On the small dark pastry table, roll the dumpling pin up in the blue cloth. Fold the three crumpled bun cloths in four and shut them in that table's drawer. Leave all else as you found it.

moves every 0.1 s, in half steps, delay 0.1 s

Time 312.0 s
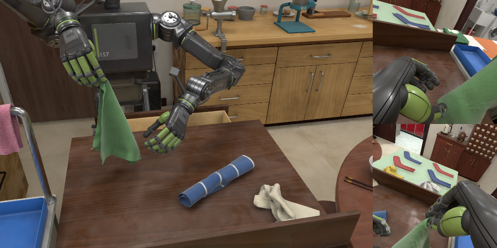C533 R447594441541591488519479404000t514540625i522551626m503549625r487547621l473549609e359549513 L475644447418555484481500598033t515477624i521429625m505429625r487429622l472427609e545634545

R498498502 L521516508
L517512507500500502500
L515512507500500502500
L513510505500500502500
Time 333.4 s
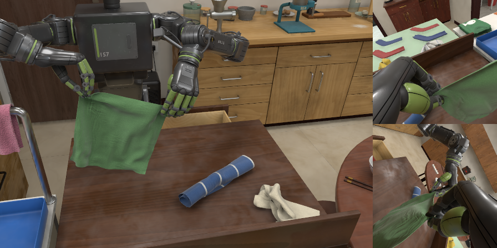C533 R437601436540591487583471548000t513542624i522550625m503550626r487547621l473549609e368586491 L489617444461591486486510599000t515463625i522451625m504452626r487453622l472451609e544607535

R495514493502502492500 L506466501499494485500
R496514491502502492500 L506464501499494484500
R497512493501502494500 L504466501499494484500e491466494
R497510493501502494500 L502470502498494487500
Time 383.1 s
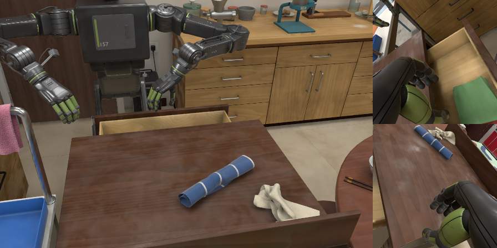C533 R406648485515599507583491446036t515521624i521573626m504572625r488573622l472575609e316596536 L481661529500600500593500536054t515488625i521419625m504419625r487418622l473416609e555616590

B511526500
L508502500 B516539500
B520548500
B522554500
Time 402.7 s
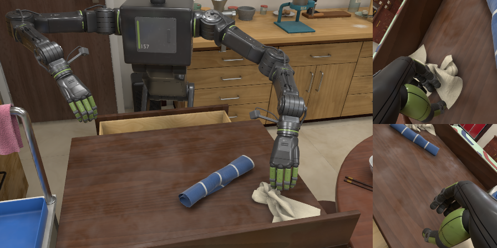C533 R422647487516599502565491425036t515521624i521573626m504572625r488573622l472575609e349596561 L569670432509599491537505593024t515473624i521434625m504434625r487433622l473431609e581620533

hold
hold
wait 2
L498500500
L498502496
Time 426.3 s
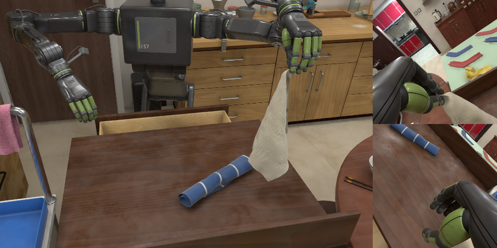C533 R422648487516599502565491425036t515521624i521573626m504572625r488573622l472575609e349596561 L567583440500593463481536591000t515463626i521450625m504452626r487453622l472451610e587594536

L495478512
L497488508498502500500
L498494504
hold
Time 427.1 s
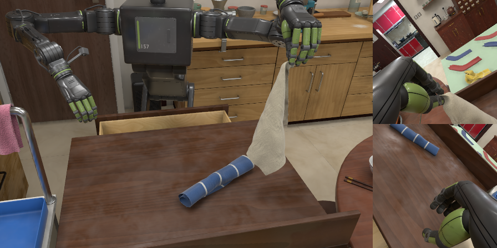C533 R422648487516599502565491425036t515521624i521573626m504572625r488573622l472575609e349596561 L567580442499592462482538591000t515463626i521450625m504452626r487453622l472451610e587593537

hold
hold
hold
hold
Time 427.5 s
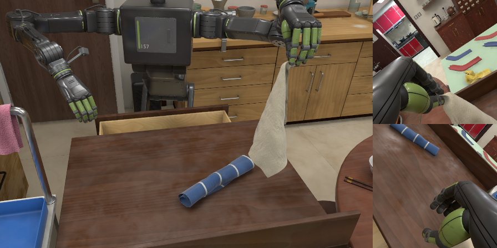C533 R422648487516599502565491425036t515521624i521573626m504572625r488573622l472575609e349596561 L567580442499592462482538591000t515463626i521450625m504452626r487453622l472451610e587593536

hold
hold
hold
hold
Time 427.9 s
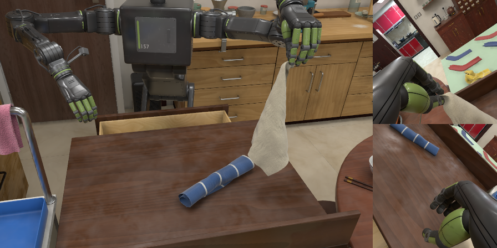C533 R422648487516599502565491425036t515521624i521573626m504572625r488573622l472575609e349596561 L567580442499592462482538591000t515463626i521450625m504452626r487453622l472451610e587593536

hold
hold
hold
hold
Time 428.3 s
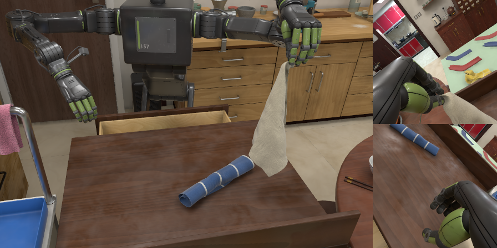C533 R422648487516599502565491425036t515521624i521573626m504572625r488573622l472575609e349596561 L567580442499592462482538591000t515463626i521450625m504452626r487453622l472451610e587593536

hold
hold
hold
hold
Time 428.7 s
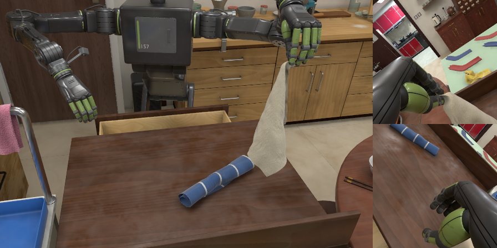C533 R422648487516599502565491425036t515521624i521573626m504572625r488573622l472575609e349596561 L567580442499592462482538591000t515463626i521450625m504452626r487453622l472451610e587593536

hold
hold
hold
hold
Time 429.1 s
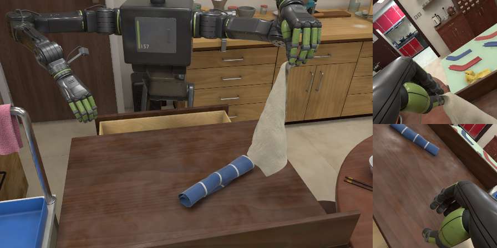C533 R422648487516599502565491425036t515521624i521573626m504572625r488573622l472575609e349596561 L567580442499592462482538591000t515463626i521450625m504452626r487453622l472451610e587593536

hold
hold
hold
hold
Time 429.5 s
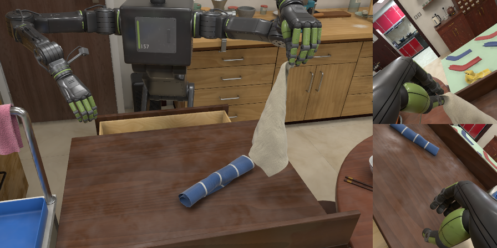C533 R422648487516599502565491425036t515521624i521573626m504572625r488573622l472575609e349596561 L567580442499592462482538591000t515463626i521450625m504452626r487453622l472451610e587593536

hold
hold
hold
hold
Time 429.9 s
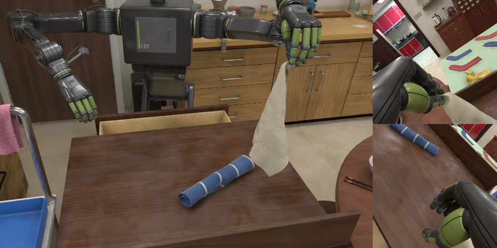C533 R422648487516599502565491425036t515521624i521573626m504572625r488573622l472575609e349596561 L567580442499592462482538591000t515463626i521450625m504452626r487453622l472451610e587593536

R504496498502502498500t500503500i500497500m500497500r500497500l500497500 L492496505500504500500
R509494491506502494500t500505499i500497499m500499500 L483496509502508498500
R515492485507504491500t500503500i500497500m500498500 L471498512502512496500
R521490480509506489500t500504500i500498500 L461498515504516494500
R524488476513506485500t500498500i501501500m501500500 L455498517506522494500
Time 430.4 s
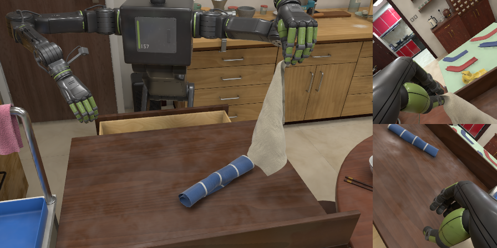C533 R424647485520598505563491423030t515525624i520570625m504571625r488570622l472572609e350596559 L563579443499593462488537592000t515463626i521450625m504452626r487453622l472451610e587593536

R526488474513506483500t500499500i501500500m500499500 L453496520506524494500e498492500
R528488474513506483500 L453496520504524494500
R528490476513506485500 L455498519504524494500
R528492476515508485500 L455500517506524494500
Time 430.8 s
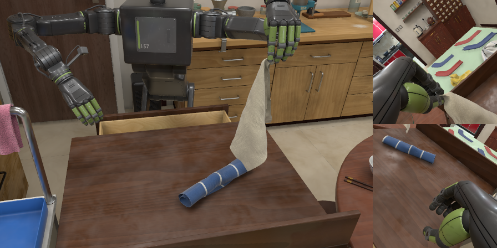C533 R430644480532594513559492420030t515524624i521569625m504570625r488570622l472572609e354597552 L554580447498594466505534594000t515463626i521450625m504452626r487453622l472451610e586592536

R530492476513508485500 L455498515506524494500
R530494476513506485500 L457498515506524494500
R530494478513506483500 L459498517506524494500
R530496478513508483500 L459498517504524494500
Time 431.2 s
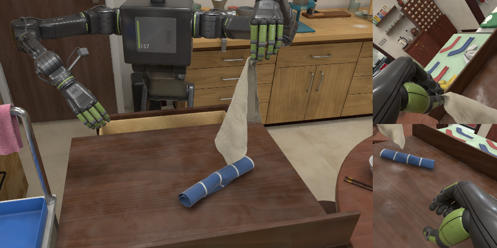C533 R437643474543588521554494416030t515524624i521569625m504569625r488570622l472572609e359599546 L544580450497595470523530593000t514463626i521450625m504452626r487453622l472451610e584591534

R530496478511508485500 L461498517501524492500
R531496480509506485500 L461500517499524492500
R533496479509506483500e522510478 L461502515499524492500
R533498479509506483500 L463502515499524490500
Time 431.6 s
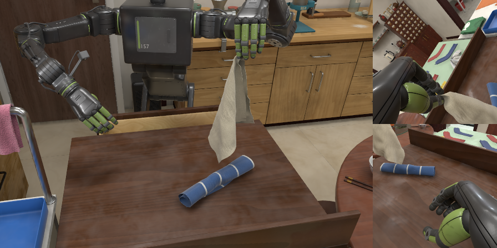C533 R444642469554580526549496413030t515524624i521569625m504569625r488570622l472572609e364603540 L536580453497596472541527587000t514463626i521450625m504452626r487453622l472451610e582591532

R533498479509506485500 L465502515499524490500
R533498481509506485500 L463502515499526492500
R533496481509506483500 L465506515499526492500
R533498481511506483500 L467506515499524490500
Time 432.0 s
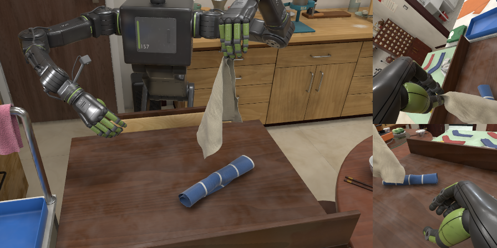C533 R451642464564571529545496411030t515524624i521569625m504569625r488570622l472572609e369606536 L528581456499596472558524578000t514463626i521450626m504452626r487453622l472451610e580591530

R535500481511508485500 L467504515499524490500
R535500481509508485500 L467504515499524490500
R535498483509506483500 L469506514499524492500
R531498486509506485500 L473506512499522492500e492496495
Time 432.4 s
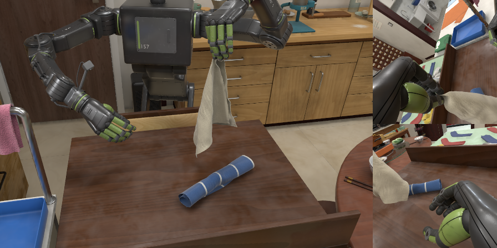C533 R459642460573561531540498408030t515524624i521569625m504569625r488570622l472572609e375610532 L522583458501596471573519566000t514463626i521450626m504452626r487453622l472451610e577591528

R529500488507506487500 L477506510499520492500
R523498490505504490500 L483502509500516494500
R515498493503502492500 L486502507500512496500
R508498497502502496500 L492500505
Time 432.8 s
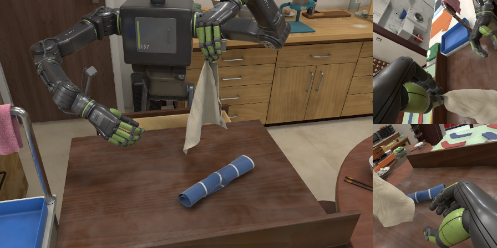C533 R466642456580552531537500407030t515524624i521569625m504569625r488570622l472572609e380614529 L517585460502596471583515554000t514463626i521450626m504452626r487453622l472451610e575590526

hold
hold
hold
hold
